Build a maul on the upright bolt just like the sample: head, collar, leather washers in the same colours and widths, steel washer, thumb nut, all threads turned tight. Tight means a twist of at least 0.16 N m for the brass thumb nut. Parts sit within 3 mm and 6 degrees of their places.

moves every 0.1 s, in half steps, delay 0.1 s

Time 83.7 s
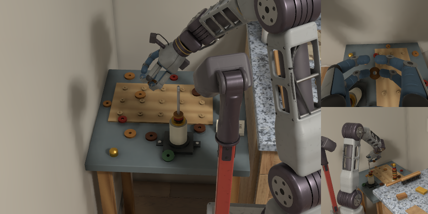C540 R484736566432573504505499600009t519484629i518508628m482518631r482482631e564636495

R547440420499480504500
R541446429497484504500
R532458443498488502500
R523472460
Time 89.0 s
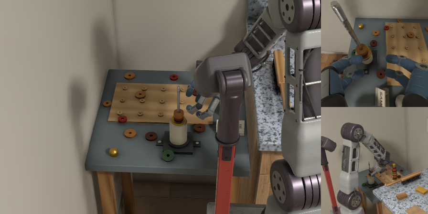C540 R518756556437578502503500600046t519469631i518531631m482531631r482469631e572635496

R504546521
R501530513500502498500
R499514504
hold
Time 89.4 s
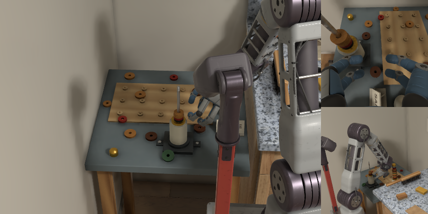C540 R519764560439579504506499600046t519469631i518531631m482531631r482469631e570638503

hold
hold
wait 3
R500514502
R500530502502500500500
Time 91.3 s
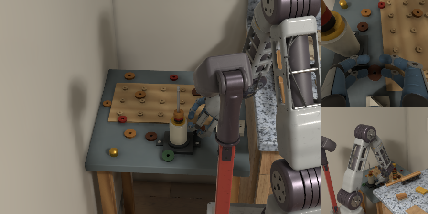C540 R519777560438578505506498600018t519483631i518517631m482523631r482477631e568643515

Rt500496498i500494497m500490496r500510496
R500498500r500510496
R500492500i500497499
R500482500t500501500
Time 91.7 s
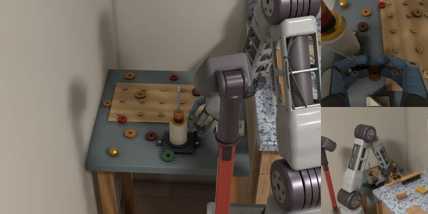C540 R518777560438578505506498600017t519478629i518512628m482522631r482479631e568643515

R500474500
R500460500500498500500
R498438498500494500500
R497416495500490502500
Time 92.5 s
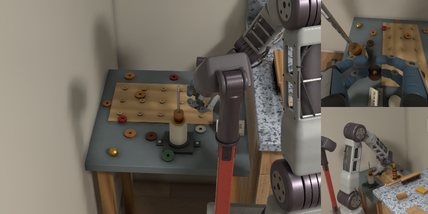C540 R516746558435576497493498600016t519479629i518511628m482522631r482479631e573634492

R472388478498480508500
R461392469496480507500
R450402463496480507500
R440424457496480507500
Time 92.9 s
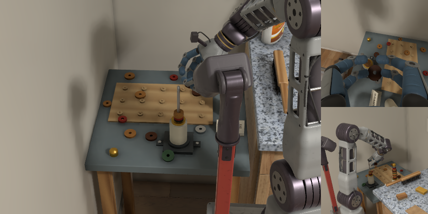C540 R509724551433573487480499598016t519479629i518511628m482522631r482479631e575632481

R435458452497484505500
R440490457497490504500
R458506469
R477512485
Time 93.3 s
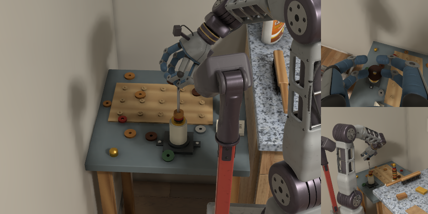C540 R497719543433571480472500596016t519479629i518511628m482522631r482479631e574632478

R491506494
hold
R500500500
hold
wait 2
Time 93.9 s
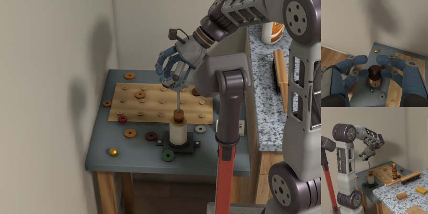C540 R496720542432571480472500596016t519479629i518511628m482522631r482479631e574632478

hold
R514500503501500496500
R527500508502500490500
R533500509504500489500
R527502508504500489500
R516506503
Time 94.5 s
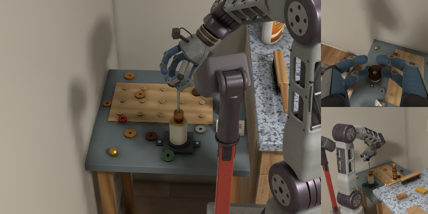C540 R501720544436575482472500596016t519479629i518511628m482522631r482479631e575631477

R506510501
R500512500
R500514500
R500514500
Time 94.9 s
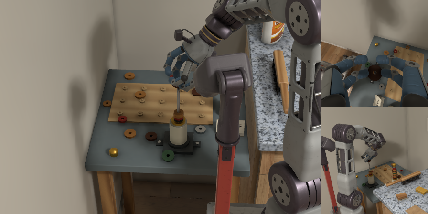C540 R502722544438576482472500596016t519479629i518511628m482522631r482479631e574631477

R500516500
R500518500
R500524500
R500536500
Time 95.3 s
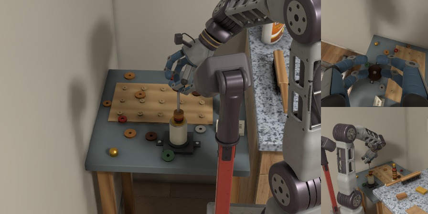C540 R502725544438576482472500596016t519479629i518511628m482522631r482479631e574632479

R500552500
R500572500
R500584500
R500572500
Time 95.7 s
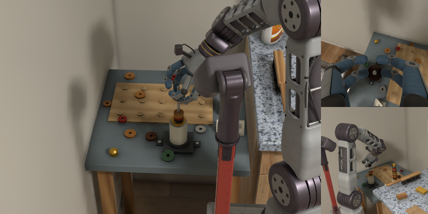C540 R502737544438576482472500596016t519479629i518511628m482522631r482479631e570633487

R500546498r500508497
R500522500t500497501i500505501m500495498r500504498
R500510500t500493501i500513502m500503499r500496499
R500504500t500490502i500519503m500509500r500491500
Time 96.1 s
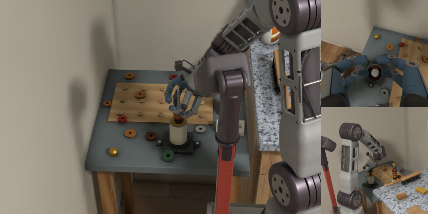C540 R502746544438576482472500596020t519478629i518513628m482522631r482479631e569634491

Ri500516502m500511500r500489500
Rm500508500r500492500
Rm500504500r500496500
Rm500501500r500499500
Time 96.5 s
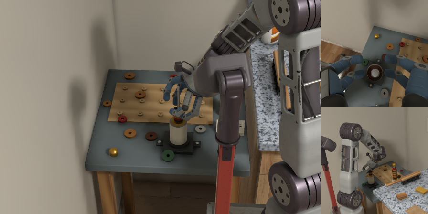C540 R502747544438577482472500596046t519469631i518530630m482531630r482469630e569634491

R500496500
R500490502
R500480502
R500470500
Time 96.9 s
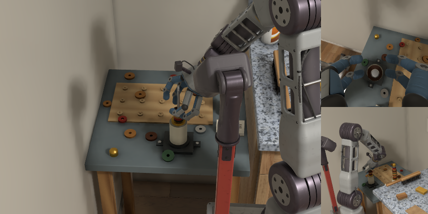C540 R502745544438577482472500596047t519469631i518531630m482532630r482468630e569634490

R489460502
R470450508
R448446516
R437444518
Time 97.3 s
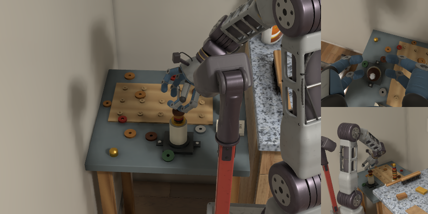C540 R500738545438577482472500596047t519469631i518531630m482532630r482468630e570633487

R428452520500496502500
R422462522500488502500
R419486524500478502500
R422512522499468504500
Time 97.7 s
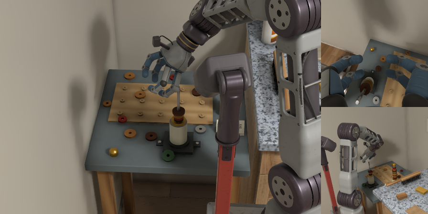C540 R484728549439577479467500594047t519469631i518531630m482532630r482468630e563635493

R431540518497460505500
R442564514497458505500
R457578511497460504500
R470584508497460504500
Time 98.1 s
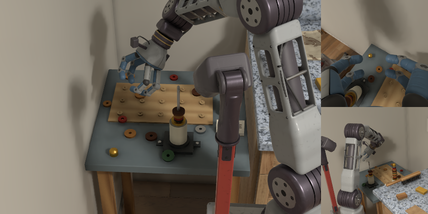C540 R470737552445574462443500582047t519469631i518531630m482532630r482468630e550645510

R481588504497460504500
R487590503497458504500
R491586502497458504500
R496580501497460504500
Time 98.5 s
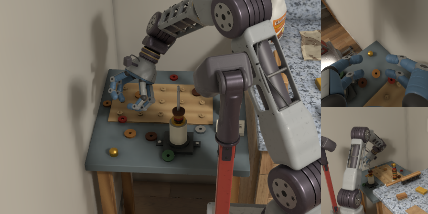C540 R467754552458572446421500562047t519469631i518531630m482532630r482468630e538658524

R500562500498464502500
R502542500498472502500
R502522498498482500500
R500510498500492500500
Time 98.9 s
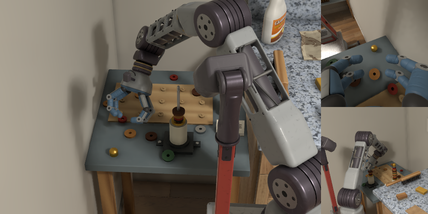C540 R467766552470571436409500542047t519469631i518531630m482532630r482468630e532667530

hold
hold
hold
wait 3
R502514500
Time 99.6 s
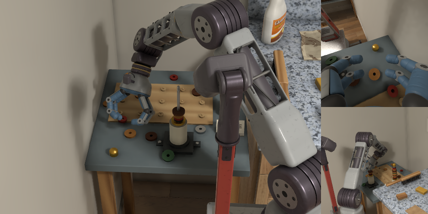C540 R467766552471571435409500540047t519469631i518531630m482532630r482468630e532667530

R502530500
R502542500
R502544500
R502538500
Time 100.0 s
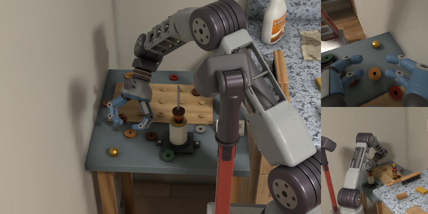C540 R468772552471571435409500540047t519469631i518531630m482532630r482468630e531670532

R500532500i500498500m500498500r500501500
R500520500t500504499i500495500m500495500r500505500
R500514500t500508499i500492500m500492500r500508500
Rt500510500i500489500m500489500r500511500
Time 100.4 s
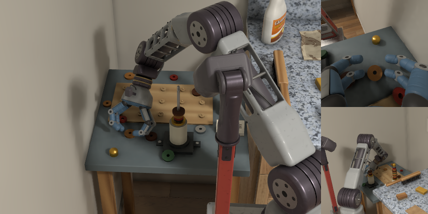C540 R468778552471571435409500540039t519472630i518527630m482528630r482472630e529673534

Rt500511500i500488500m500488500r500512500
Rt500508500i500490500m500490500r500510500
Rt500506500i500495500m500501500r500499500
Rt500494499i500500499m500497498r500503498
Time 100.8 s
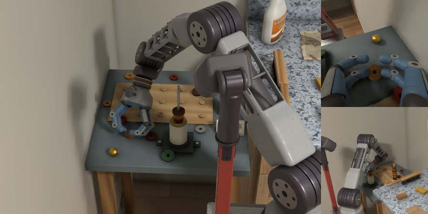C540 R468778552471571436409500540016t519483630i518516630m482522632r482478632e529673534

Rt500494499i500498498m500493496r500506496
Rt500497499i500495497m500490496r500510496
R500498498t500501499m500490496
R500492500
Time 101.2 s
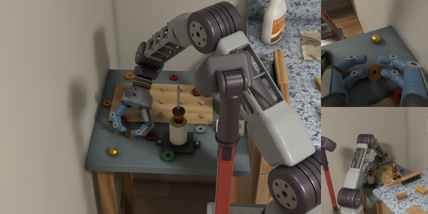C540 R468778552471571436409500540017t519479629i518512628m482521631r482478630e529673534

R500482500
R500474500
R500458498500504500500
R502440498500510500500
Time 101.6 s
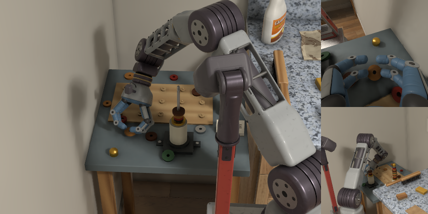C540 R468773552471571436409500541016t519479629i518511628m482521631r482478631e531670532

R511420496500520500500
R520404492500530500500
R531394486500536500500
R541392482500540500500
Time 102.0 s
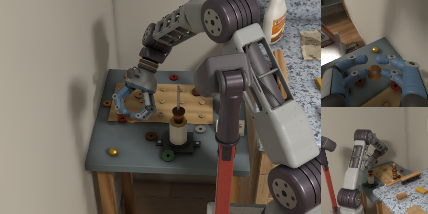C540 R471755550460571443418500558016t519479629i518511628m482521631r482478631e541656523

R547398479500540500500
R552402476500540500500
R558406475498538500500
R565408473498538502500
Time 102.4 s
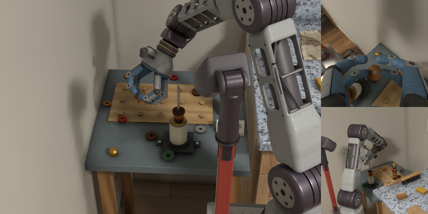C540 R481735546445571456438500578016t519479629i518511628m482521631r482478631e557641504

R565418473500536500500
R563430472500528500500
R554452477500518500500
R538478483
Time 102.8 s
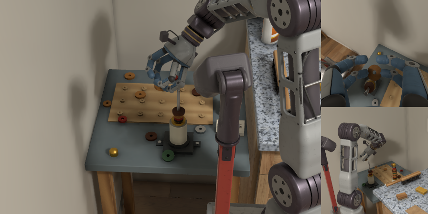C540 R492721542437571468454500589016t519479629i518511627m482521631r482478631e568634489

R522496490
R509502496
hold
hold
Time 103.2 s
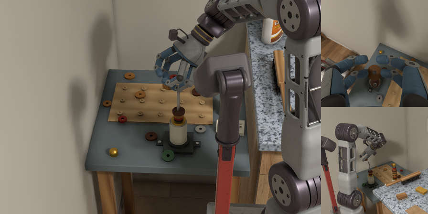C540 R496720540436571469456500590016t519479629i518511627m482521631r482478631e571632483

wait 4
R515500507
R530500514
R535500518
R528502514
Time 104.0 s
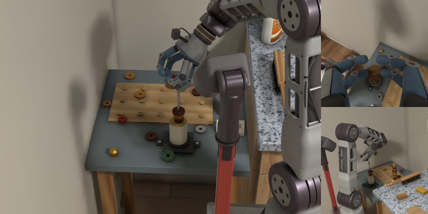C540 R500720542436571469456500590016t519479629i518511627m482521631r482478631e572632484

R516506510
R505512503
R502514500
R500514500
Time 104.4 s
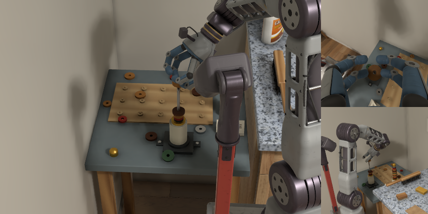C540 R503721543436571469455500590016t519479629i518511627m482521631r482478631e572633485

R500514500
R500516500
R500520500
R500526500
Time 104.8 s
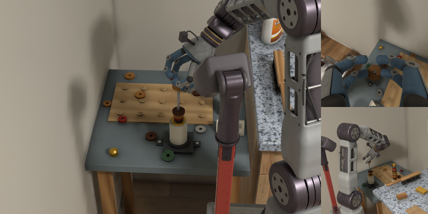C540 R503724543436571469455500590016t519479629i518511627m482521631r482478631e572633487

R500536500
R500548500
R500564500
R498574500
